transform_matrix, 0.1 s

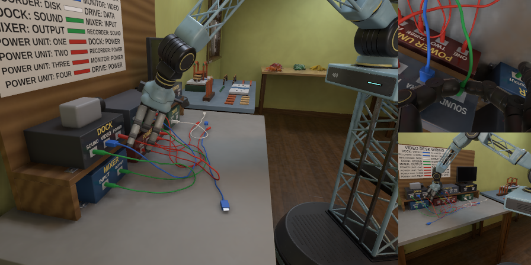R 929 73 140, 40 -29 -87, 8 96 -28, 5, tips 0 -19 158, 30 95 176, 0 9 159, -30 127 155. Camera 847 884 421, -12 -93 -35, -99 12 2
matrix: -0.914 0.078 0.397 0.929 -0.044 0.956 -0.290 0.073 -0.403 -0.283 -0.871 0.140; gripper: 0.005; thumb: 0.000 -0.019 0.158; index: 0.030 0.095 0.176; middle: 0.000 0.009 0.159; ring: -0.030 0.127 0.155

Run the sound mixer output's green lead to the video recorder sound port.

matrix: -0.917 0.103 0.386 0.936 -0.022 0.952 -0.306 0.071 -0.399 -0.289 -0.870 0.140; gripper: 0.000; thumb: 0.000 0.001 0.145; index: 0.030 0.096 0.176; middle: 0.000 -0.019 0.139; ring: -0.030 0.119 0.161
